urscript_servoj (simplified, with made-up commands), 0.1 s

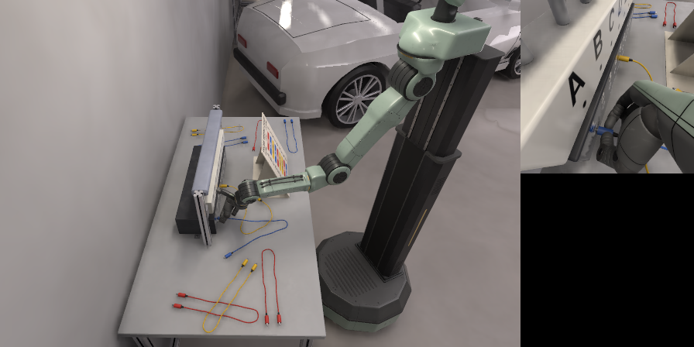R joints 7 28 65 -26 -78 125, 735 -165 863, 56 6 -82, -41 -84 -34, 1, tips 21 41 129, 24 67 132, 8 55 76, -14 52 68. Torso joints 730. Base. Camera 933 742 1977, -28 -67 -68, -92 40 -1
servoj([0.1156, 0.4888, 1.1393, -0.4562, -1.3654, 2.1876])
rq_move(254)
set_thumb([0.021, 0.041, 0.129])
set_index([0.024, 0.067, 0.132])
set_middle([0.008, 0.055, 0.076])
set_ring([-0.014, 0.052, 0.068])
set_torso([0.730])
set_base([0.000, 0.000, 0.0000])

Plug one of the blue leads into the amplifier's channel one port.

servoj([0.1207, 0.5107, 1.1048, -0.4567, -1.3495, 2.1928])
set_thumb([0.026, 0.061, 0.118])
set_index([0.029, 0.049, 0.120])
set_middle([0.008, 0.054, 0.075])
set_base([0.000, 0.000, -0.0001])
